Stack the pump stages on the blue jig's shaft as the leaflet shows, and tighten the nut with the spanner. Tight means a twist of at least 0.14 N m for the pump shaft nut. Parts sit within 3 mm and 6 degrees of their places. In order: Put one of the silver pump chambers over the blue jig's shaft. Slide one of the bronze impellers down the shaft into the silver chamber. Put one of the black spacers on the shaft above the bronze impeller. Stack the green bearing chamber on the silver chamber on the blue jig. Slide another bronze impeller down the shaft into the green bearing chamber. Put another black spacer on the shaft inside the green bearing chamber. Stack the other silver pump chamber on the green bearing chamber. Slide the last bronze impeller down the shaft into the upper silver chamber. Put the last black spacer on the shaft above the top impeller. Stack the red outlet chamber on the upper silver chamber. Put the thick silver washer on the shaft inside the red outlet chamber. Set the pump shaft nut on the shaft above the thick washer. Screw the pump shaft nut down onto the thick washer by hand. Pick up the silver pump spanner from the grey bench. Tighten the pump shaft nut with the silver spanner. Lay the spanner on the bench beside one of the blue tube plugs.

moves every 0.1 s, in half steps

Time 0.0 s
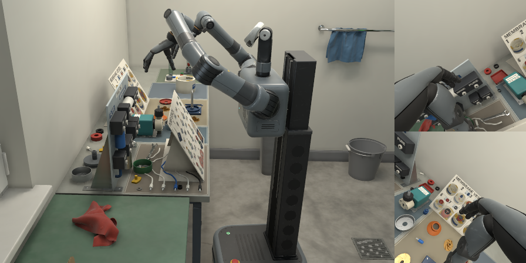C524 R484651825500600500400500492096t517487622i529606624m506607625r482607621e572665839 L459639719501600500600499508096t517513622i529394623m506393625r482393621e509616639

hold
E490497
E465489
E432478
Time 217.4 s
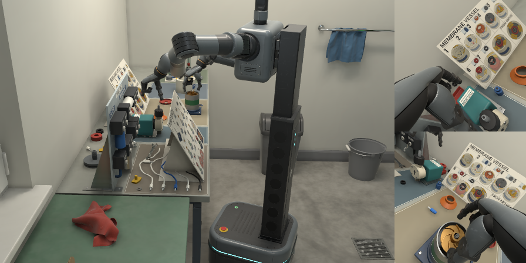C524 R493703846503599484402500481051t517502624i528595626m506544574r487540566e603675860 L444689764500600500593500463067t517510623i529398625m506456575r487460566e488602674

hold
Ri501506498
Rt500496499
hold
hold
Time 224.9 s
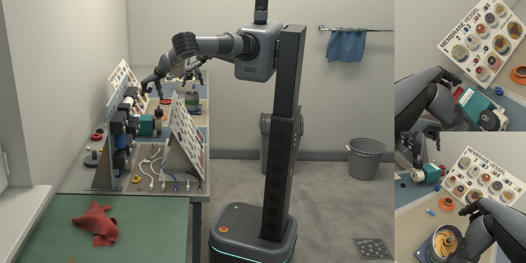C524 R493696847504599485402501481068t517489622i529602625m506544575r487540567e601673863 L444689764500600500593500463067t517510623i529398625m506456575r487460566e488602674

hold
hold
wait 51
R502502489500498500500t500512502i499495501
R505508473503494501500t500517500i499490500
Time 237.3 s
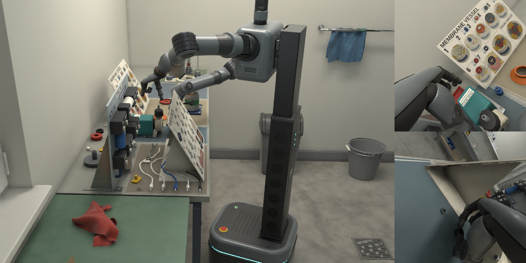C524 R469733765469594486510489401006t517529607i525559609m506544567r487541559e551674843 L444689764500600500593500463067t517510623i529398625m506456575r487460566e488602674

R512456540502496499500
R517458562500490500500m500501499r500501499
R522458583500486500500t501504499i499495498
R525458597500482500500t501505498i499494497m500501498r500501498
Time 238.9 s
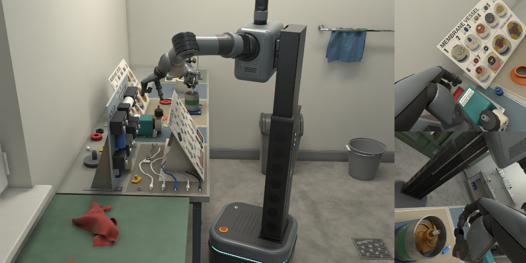C524 R490699840480594473558489419006t517529607i525559609m506545564r486543557e569651881 L444689764500600500593500463067t517510623i529398625m506456575r487460566e488602674

R505510513500500500500t502505498i500494497
Rt502503499i500496498
Rt501503499m500500501r500499501
hold
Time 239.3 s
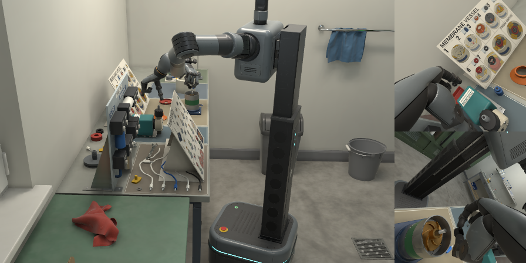C524 R490700842480594473558489419006t518529608i525559609m506545564r486543557e569651881 L444689764500600500593500463067t517510623i529398625m506456575r487460566e488602674

R500502500m500500502
R509504507
R516508516497500499500
R516516516496500499500
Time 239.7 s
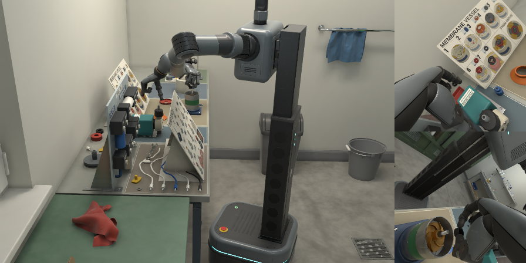C524 R492701844480594473558489419006t517529608i525559609m506545565r487542557e571651882 L444689764500600500593500463067t517510623i529398625m506456575r487460566e488602674

R513522513
R506526506
R503526501
R501526497
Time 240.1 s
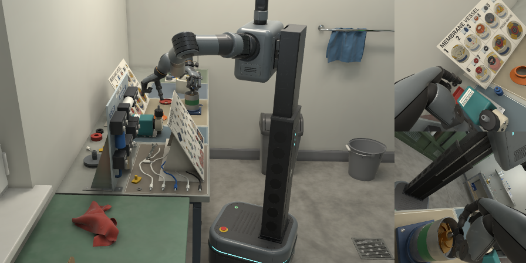C524 R494706845480594471558487419006t517529608i525559609m506545566r487542557e572653881 L444689764500600500593500463067t517510623i529398625m506456575r487460566e488602674

R502524499
R500520500
R500516500
hold
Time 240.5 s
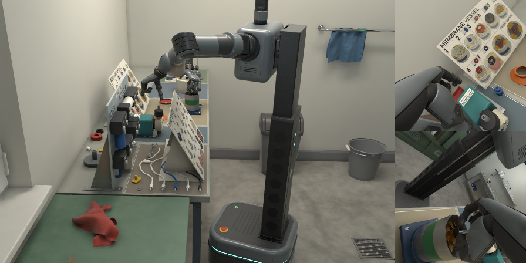C524 R494711845480594471558487419006t517529607i525559609m506545566r487542557e572654880 L444689764500600500593500463067t517510623i529398625m506456575r487460566e488602674

hold
Rt501504498i499495497r500500501
Rt502505498i500494497m500500499r500501500 Le502518495
Rt502506498 Le506530485
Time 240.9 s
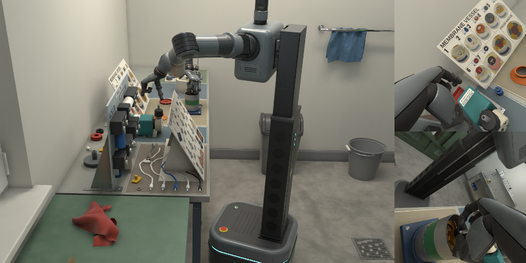C524 R494711845480594472558488419006t517529607i525559609m506545565r487542558e572654880 L444689764500600500593500463067t517510623i529398625m506456575r487460566e488603674

Rt502507498i500493496m500500498r500500499 Le507536485
Rt502506498r500500499e496496501 Le508538487
Rt501505498i499494497 Le508542487
Rt502506498 Le507538489
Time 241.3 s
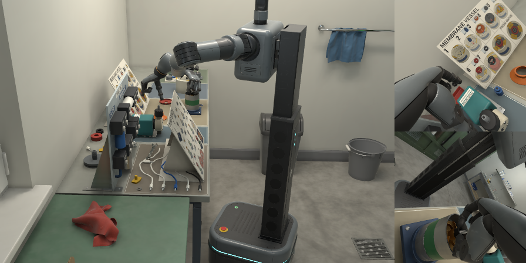C524 R494711845480594472558488419006t517529607i525559609m506545564r486543557e572653880 L444688764501600500593500463067t517510623i529398625m506456575r487460566e490611671

Rt501505498e500502500 Le509540490
Rt502506498 Le508542493
Ri500493496 Le512548492
Rt502507497i499492496 Le513550494
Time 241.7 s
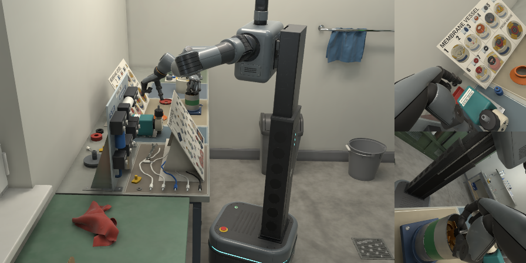C524 R494711845480594472558488419006t517529607i525559609m506545564r486543557e572654880 L444689764501600500593499463067t517510623i529398625m506456575r487460566e492621669

Rt502506498i500493497
Ri500494497
Ri500493497
Rt502507497i500492496
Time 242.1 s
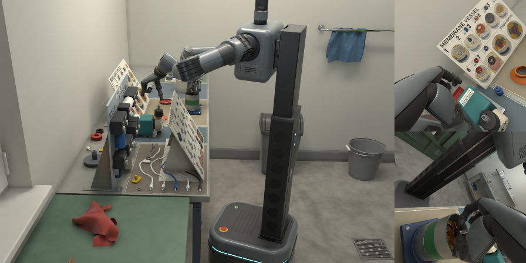C524 R494711845480594472558488419006t517529607i525559609m506545564r486543557e572654880 L444689764501600500593500463067t517510623i529398625m506456575r487460566e493624668

hold
Rt501506498i499494497 L500498500t500495501i500502500
R500502500497500499500t501502499i500497499 L502488499t500489501i499507500
Rt500499500i500501500 L504476499499498498500t500486498i499512500
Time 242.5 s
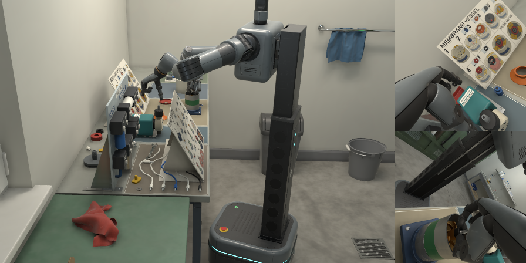C524 R494711845481594471558487420006t517529607i525559609m506545564r486543557e572654880 L445688764501600500593500463060t517505624i528401625m506456575r487460566e493624668

Rt500498500 L508450497501494496500t500488495i499511497
R500500500t500497500i500502500 L511426496502492495500t500489489i499512491
R500490500t500497500i500503500 L516404490502490493500t500488486i499512485
R498478501500500500500t501495501i501504500 L519390481501490489500t500489489i499511487
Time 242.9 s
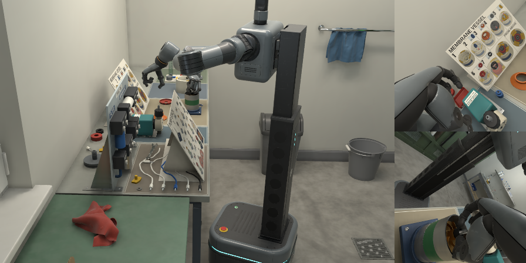C524 R494710845481594471558487420010t517527607i525561609m506545564r486543557e572653880 L447672763504600502595497469035t517489614i527418617m506456575r487460566e494616666

R495462504t501498500i501505500m500499503r500499502 L521394457502490489500t500490493i499510492
R493450509500502500500t500501500m500500506r500498506 L523410431502488489500t500499500i500499500
R486452513502508499500t500502500m500500506r500497507 L520442423501490489500t500495498i499506498m500500499r500500499
R476462521502516499500m500500506r500498506 L513472428501494491500t500497500i500504500m500500501r500500501
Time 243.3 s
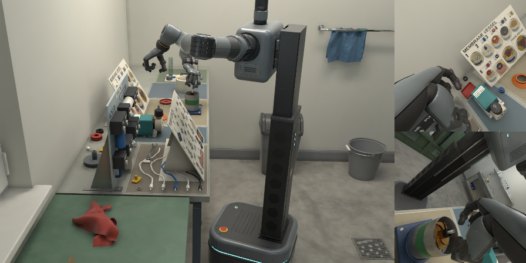C524 R492702847480594471557487419013t517525607i526566609m506544568r487541560e571650882 L451655753511599504596491475025t517482609i527424610m506456575r487460566e507598659

R471470527502518499500m500500505r500500504 L506488430502496493500t500496499i499506498m500500499r500500499
R466472531503520497500t500497500i500503500m500499505r500500503 L506492430502496493500t500501500i500502500m500500501r500500501e592404502
R460478537503526497500t500492501i501509500m500500503 L509494427501496491500t500500499i500502499e602368537
R454484544503532497500t500488503i501514503r500500501 L513496421499496492500t500495498i499506498m500500498r500500498e598368557
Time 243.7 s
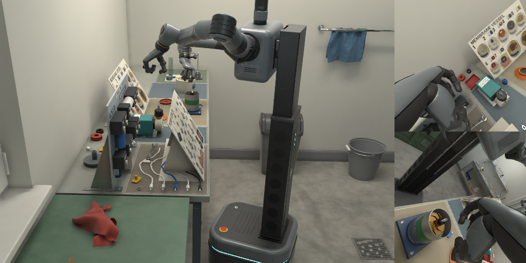C524 R484695854478595477541488410017t517523608i526569610m506544574r487540566e569648883 L453652735517598506596484479019t517479607i526430608m506456575r487460567e527576659

R449488549505538496500t500483510i501517510 L511492416501496496500t500501500i500501500m500499500r500501500e583418543
R441494554505546496500t500484514i501514514 L508494396502494493500t500500501i500498501m500500501r500500501e577468514
R433502557507552495500t500482512i501516511 L507498375504494492500m500500501r500500501e572498494
R430512556506554494500t500483506i501516506 L508502366504494492500e564508490
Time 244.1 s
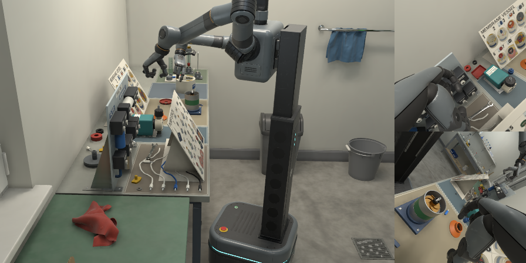C524 R473693865475596486514490401044t517506620i527588622m506544575r487540566e564646882 L456651717521598508596481482018t517478607i526431608m506456575r487460567e544566665

R432522555506556492500t500488501 L510504365502494493500
R439542555504558492500i500506500 L509504368501494496500e544520487
R447562550504556494500t500497499i500502500 L509502372502496499500e539540472
R461574535502548495500 L506506384503496501500e532556464
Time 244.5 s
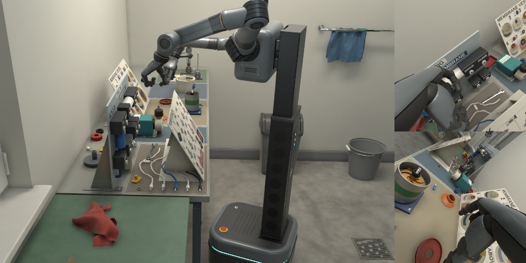C524 R459700877479598499471493404065t517492623i529602625m506544575r487540566e557647879 L458651688523597512597479485018t517478608i526430609m506456575r487460567e555571661

R474578522502542495500 L504508395e527566461
R482582515502538495500 L501512400503498501500e511534482
R488588508503530497500 L502512389503498503500e497500499
R496588506501520497500 L502510377502498506500
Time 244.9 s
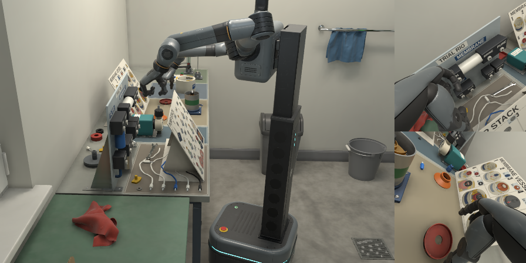C524 R453719882484599506442496419067t516490623i529603625m506544575r487540566e553652874 L459653661520597516597482487018t517478608i526430609m506456575r487460567e558578657

R501566502502510499500 L502510370503496508500
R501538497 L501516368503496508500
R501516496 L497528370503496508500
L494542379505494507500
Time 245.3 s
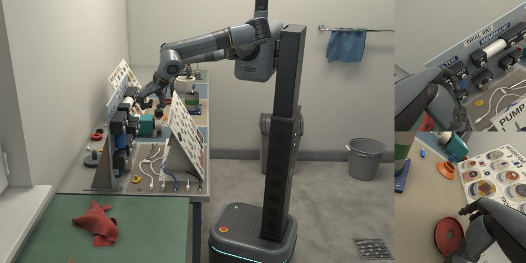C524 R453729882485599507438496422067t516490623i529603625m506544575r487540566e551654870 L459657633514597519599488489018t517478608i526430609m506456575r487460567e554584653

L486558399505492507500e449542480
L481574420503492508500
L477586445502490506500
L475590464503488503500
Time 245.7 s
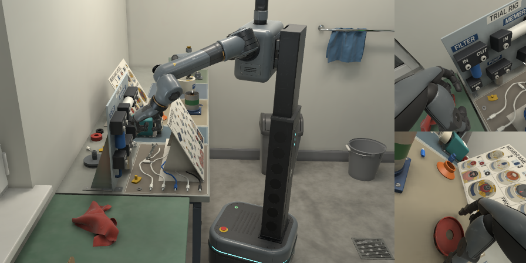C524 R453729882485599508438497422067t516490623i529603625m506544575r487540566e551655870 L455672615508597524600493495018t517478608i526430609m506456575r487460567e541593649

L475586483503490503500
L477578495501492504500
L487554498499492503500
hold
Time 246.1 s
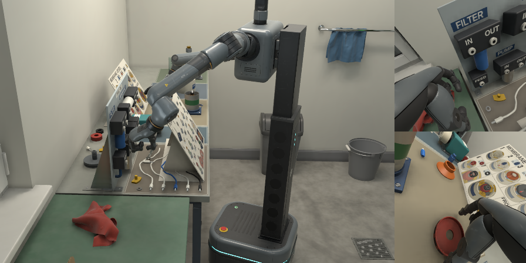C524 R453729882485599508438497422067t516490623i529603625m506544575r487540566e551655870 L450688613505596526600495501018t517478608i526430609m506456575r487460567e527597650

hold
L504500499
hold
hold
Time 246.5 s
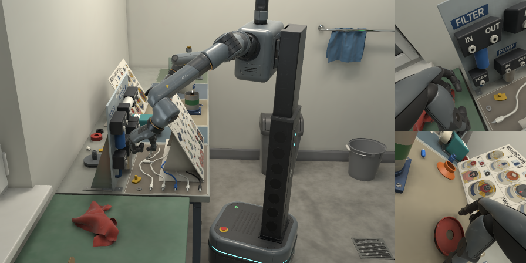C524 R453729882485599508438496422067t516490623i529603625m506544575r487540566e551655870 L450688613504597526600495502018t517478608i526430609m506456575r487460567e528598650

R500504500
R502506499
R503508501
R503510501
